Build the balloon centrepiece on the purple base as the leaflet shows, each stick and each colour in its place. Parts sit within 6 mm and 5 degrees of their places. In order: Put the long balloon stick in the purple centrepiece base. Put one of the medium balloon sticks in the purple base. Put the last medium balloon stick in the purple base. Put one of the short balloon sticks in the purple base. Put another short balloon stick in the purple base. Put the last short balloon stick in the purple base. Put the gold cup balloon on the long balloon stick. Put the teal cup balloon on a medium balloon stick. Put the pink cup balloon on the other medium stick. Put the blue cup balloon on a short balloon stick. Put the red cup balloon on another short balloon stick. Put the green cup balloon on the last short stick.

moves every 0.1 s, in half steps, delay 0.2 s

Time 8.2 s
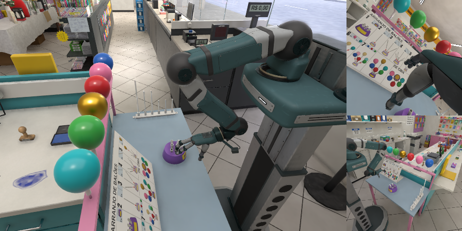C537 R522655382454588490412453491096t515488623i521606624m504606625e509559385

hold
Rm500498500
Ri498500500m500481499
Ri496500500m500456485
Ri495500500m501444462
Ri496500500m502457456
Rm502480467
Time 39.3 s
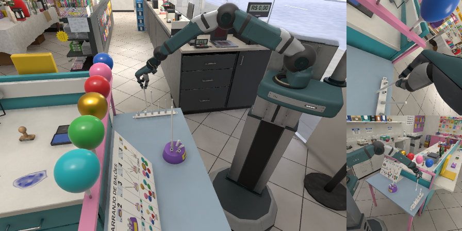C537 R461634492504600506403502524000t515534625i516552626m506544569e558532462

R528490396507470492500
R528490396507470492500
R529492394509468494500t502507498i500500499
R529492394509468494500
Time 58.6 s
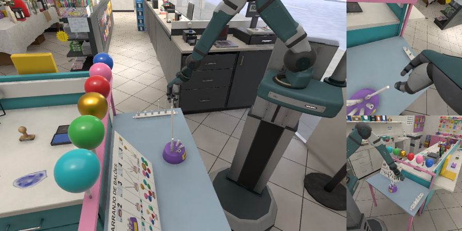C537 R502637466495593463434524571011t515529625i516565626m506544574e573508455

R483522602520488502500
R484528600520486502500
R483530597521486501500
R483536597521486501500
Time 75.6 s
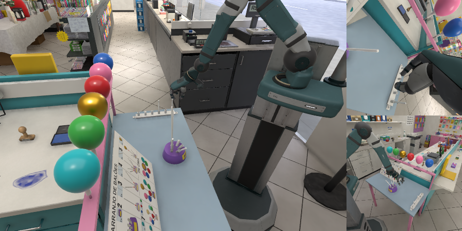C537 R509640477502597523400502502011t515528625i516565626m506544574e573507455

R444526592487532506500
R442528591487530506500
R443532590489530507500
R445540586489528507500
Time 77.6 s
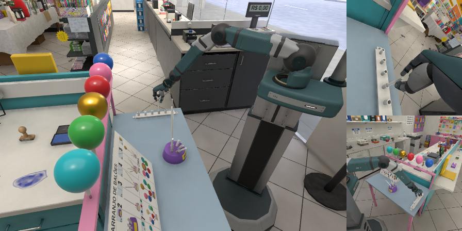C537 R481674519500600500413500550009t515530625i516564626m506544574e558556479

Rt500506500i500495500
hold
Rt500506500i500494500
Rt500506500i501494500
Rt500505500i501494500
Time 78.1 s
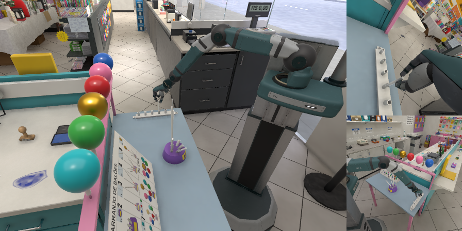C537 R480674519500600500413500550004t515534625i516561626m506544574e558556479

Rt500505500i501494500
Rt500504498i500496498
Ri500495498m500500497
hold
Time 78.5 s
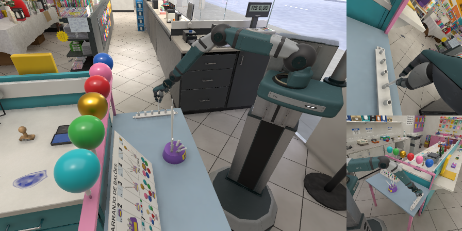C537 R480674519500600500413500550000t515537625i516557627m506544574e558556479

Rm500500497
Rt501505499m500500497
hold
hold
R500480500
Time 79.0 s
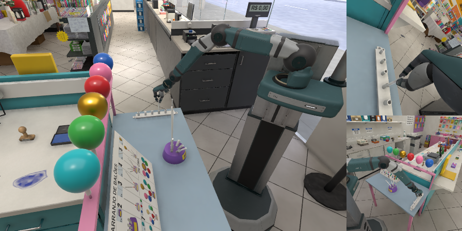C537 R481674519500600500413500550000t515537624i516556626m506544570e558556479

R501460498
R505448496499502502500
R508444491496504502500
R519444476493508503500
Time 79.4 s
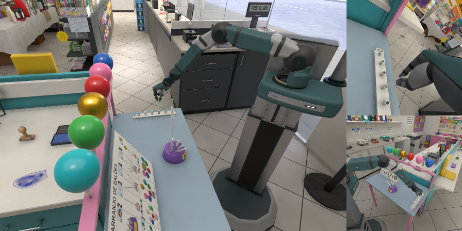C537 R481669519499600500414499550000t515537625i516556626m506544569e559549478

R534448460488514504500
R549456443481522507500
R561466430479526508500
R565478423478526510500
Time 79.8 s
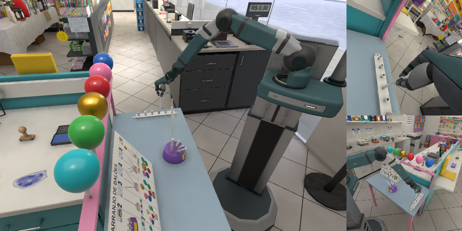C537 R486657512495600494418500558000t515537625i516556626m506544569e563534474

R565486420476528509500
R567490417474528508500
R567492417476526509500
R568496415476526509500
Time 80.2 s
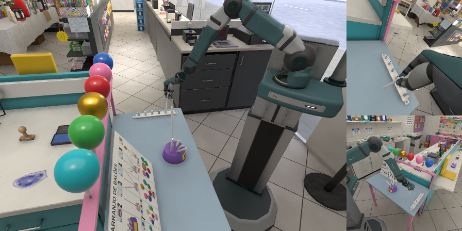C537 R498653497486597481430504571000t515537625i516556626m506544569e566524470

R566500414474526508500
R564504410474524508500
R559508410477520507500
R552516410478516505500
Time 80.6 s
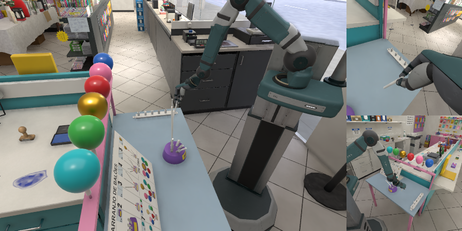C537 R514651476472590466447515583000t515537625i516556626m506544569e568516462

R543526414479512504500
R523536427485506502500
R505540442490500501500
R493540458495496501500
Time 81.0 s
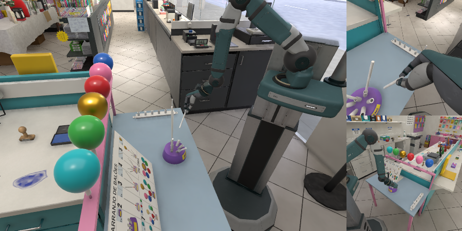C537 R525655458464582456455526585000t515537625i516556626m506544569e563519455

R488536469497494501500
R491520483500496500500
hold
hold
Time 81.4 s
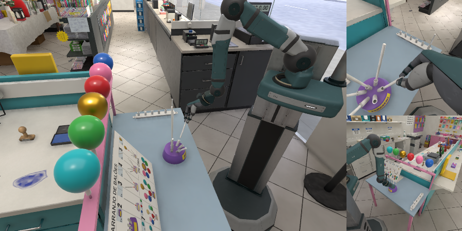C537 R523663450465581452453529584000t515537625i516556626m506544569e558526452

hold
R500500500
R500502500502496504500
R501502498506492509500
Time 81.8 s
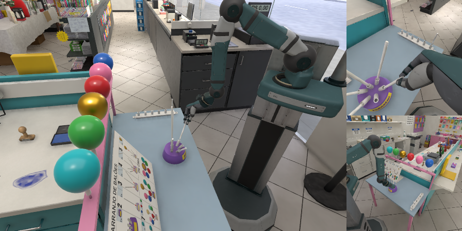C537 R523663449465581452452529583000t515537625i516556626m506544569e558526451

R502502497508492510500
R502502497506494509500
R501502498504496505500
R498502499502498504500
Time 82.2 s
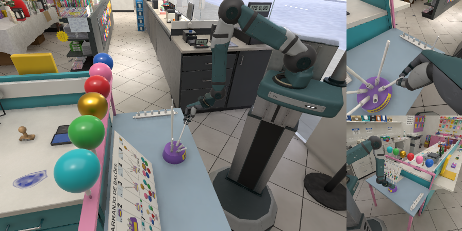C537 R523664449463581454448523582000t515537625i516556626m506544569e557528452

R498504496501498503500
R498506496
R498508496500498500500
R498506496502498501500
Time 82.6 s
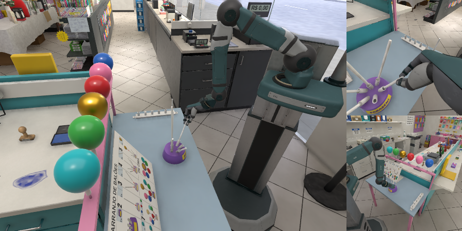C537 R523664449462581455445519581000t515537625i516556626m506544569e556530451

hold
hold
hold
R498506496500500500500
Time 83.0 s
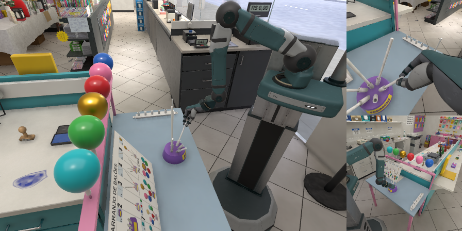C537 R523665448462581455444519581000t515537625i516556626m506544569e555532451

R495512492500498500500
R495514492
R495512492500498500500
R494510494500498500500
R494510494500498500500
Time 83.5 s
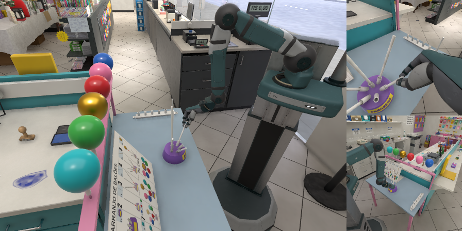C537 R522668447462581454443519580000t515537625i516556626m506544569e554534450

R497508493
R498506496
hold
Rt501503499i501497499m500500499
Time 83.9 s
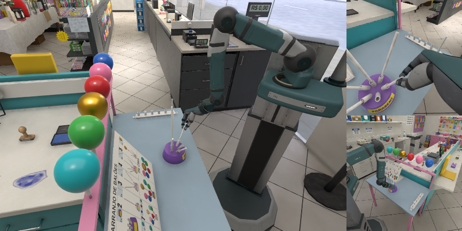C537 R521670445463581454442519579000t515537625i516556626m506544569e553536449

Rt500501500i500499500
Rt500499500i500501500m500500501
Rt500497500i499503500m500500501
Rt500495500i499505500
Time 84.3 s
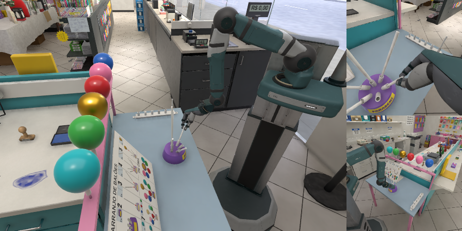C537 R521670445463581454442519579000t515537625i516557626m506544569e553536449

Rt500492499i499508499m500500502
Rt500494500i499506500m500500502
Rt500497500i500503500m500499503
Rm500500502
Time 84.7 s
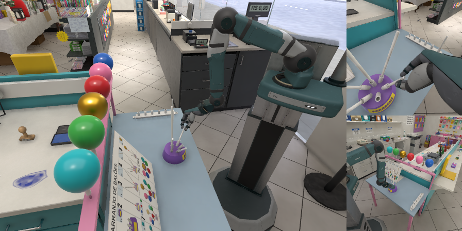C537 R520670445463581454442519579007t515531624i515562626m506544571e553536449

Rm500500502
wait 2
R506484509500502500500t500499500i500501500
R515470518500504500500
R518462528501506498500
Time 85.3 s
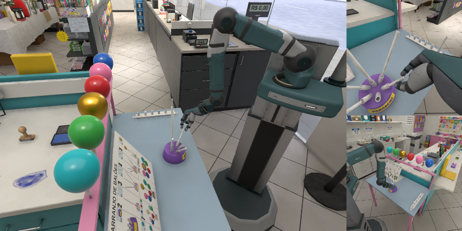C537 R521669446463581454443519580010t515529625i515564626m506544574e554535450

R514458534503506499500
R506456553508504498500
R498458569512502496500
R490464583517498491500
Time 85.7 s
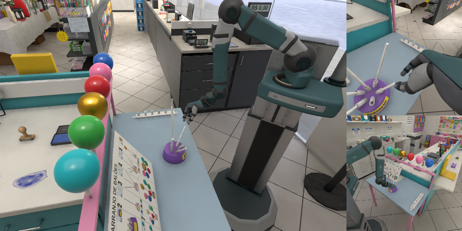C537 R524660454462582458446517582011t515528625i515565626m506544574e559525455

R482472592522494490500
R474480597522490490500
R471484597523488488500
R471488597522486487500
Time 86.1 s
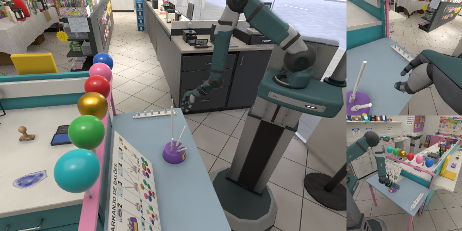C537 R521654471467589468444510582011t515528625i515565626m506544574e565519461

R470490596522484487500
R470494596523482486500
R469498598521482485500
R467504597521482485500
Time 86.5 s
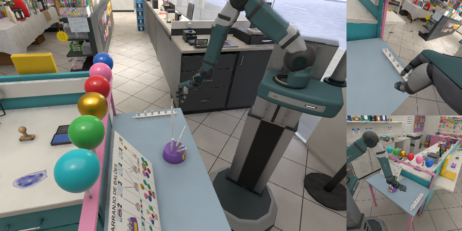C537 R515652492480596480436502576011t515528625i515565626m506544574e570518469

R469508594520480486500
R472518586520480486500
R475526576516482489500
R481536554511488493500
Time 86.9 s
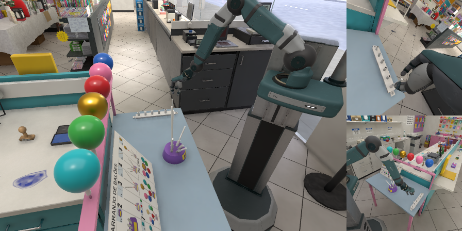C537 R508654513493600493425500566011t515528625i515565626m506544574e570523476

R491544534508492495500
R496544519
R499538506
R502522501
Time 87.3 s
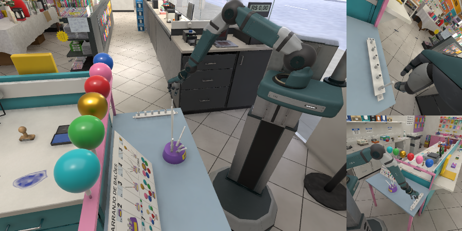C537 R505662523500600500419500559011t515528625i515565626m506544574e568533482

hold
R500500500
hold
R500502500t500501500
R498516499
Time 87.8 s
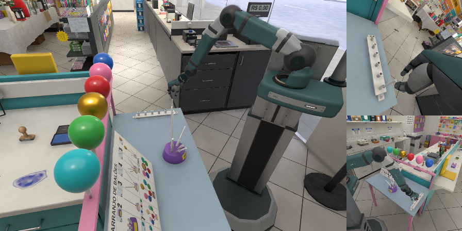C537 R505666524499600500419500559011t515528625i515565626m506544574e567538483

R497532501500498500500i500499500
R497538501
R500536500500500500500
R500520500
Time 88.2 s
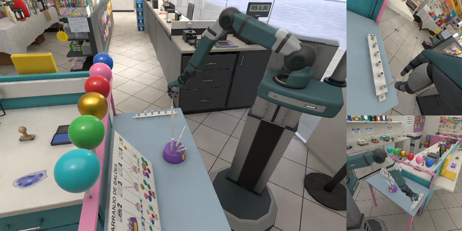C537 R504671524500600500419500559010t515529625i516565626m506544574e565543484

hold
R500500500
Rt500506500i500493500
hold
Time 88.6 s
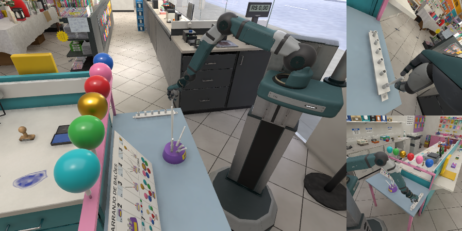C537 R504674524500600500419500559010t515529625i516564626m506544574e565545485

Rt500506500i501493500
Rt500506500i501492500
Rt500505500i501493500
Rt500502499i501495499
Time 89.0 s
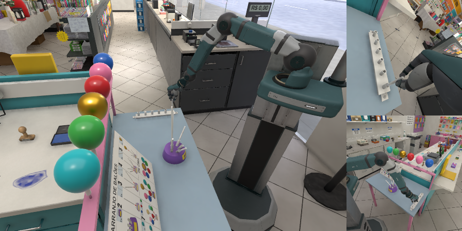C537 R504675524500600500419500559000t515535625i516557626m506544574e565545485

Rt500505498i501494498m500500499
Ri500496498m500500497
hold
Rt501507498i500499499m500500497
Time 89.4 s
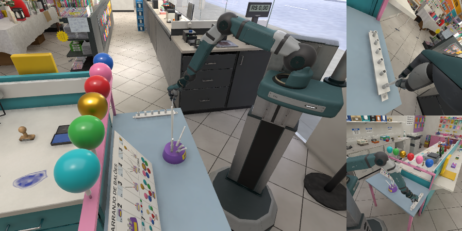C537 R504674524500600500419500559000t515534625i517552626m506544573e565545485

hold
Ri500499499m500500498
hold
R500496500
R500480500
R501462498
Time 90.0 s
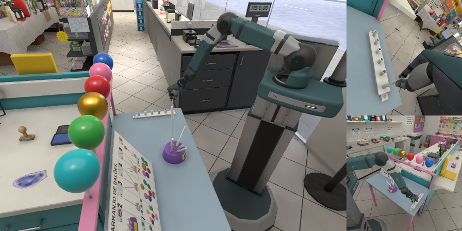C537 R504674524500600500419500559000t515534625i516552626m506544569e565545485

R503452495
R506450490502498501500
R514454473503496502500
R522460455504494505500
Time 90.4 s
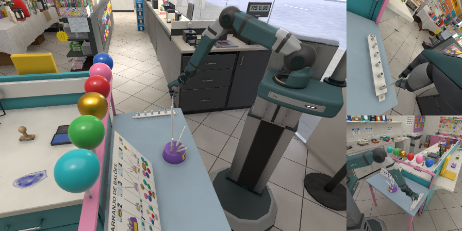C537 R505665523499600501419499558000t515534625i516552626m506544569e567536483

R535470435505492508500
R544478416508490510500
R549488408510488511500
R551498405509486512500
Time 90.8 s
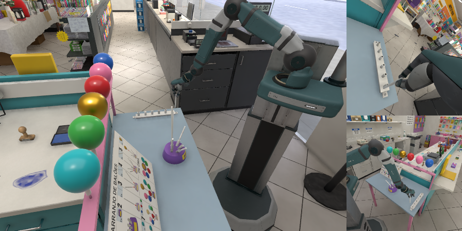C537 R512658510493600506416491553000t515534625i516552626m506544569e569526477

R549504403509486512500
R547506402507484511500
R547506402507482511500
R547508402509482512500
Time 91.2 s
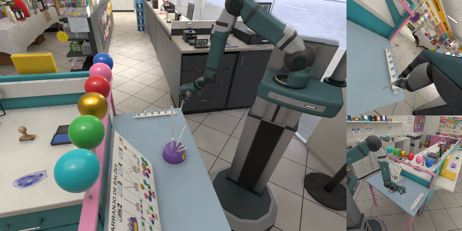C537 R522657490483598511412480543000t515534625i516552626m506544569e566524470

R547508402508480514500
R547510402508480514500
R544510400508478514500
R542508399507474516500
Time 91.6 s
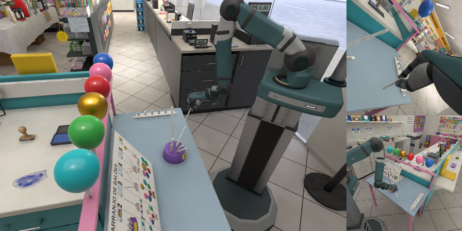C537 R532658469472595515409469528000t515534625i516552626m506544569e559530463

R541506398507472516500
R535504400504470516500
R524498402503470518500
R513494405503470518500
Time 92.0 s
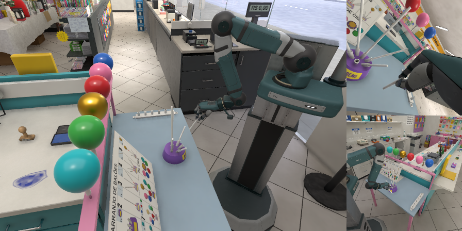C537 R540659448458590512410457508000t515534625i516552626m506544569e551543450

R500494416503472518500
R489496430502476515500
R479506450500484512500
R473518467499490509500
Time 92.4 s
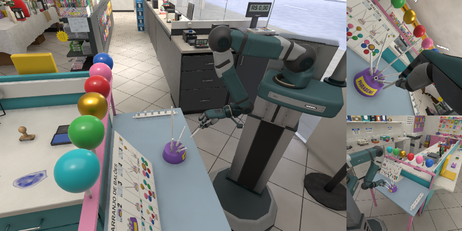C537 R541657432446584506416447490000t515534625i516552626m506544569e548550437

R473526483
R478528494
R487518499
hold
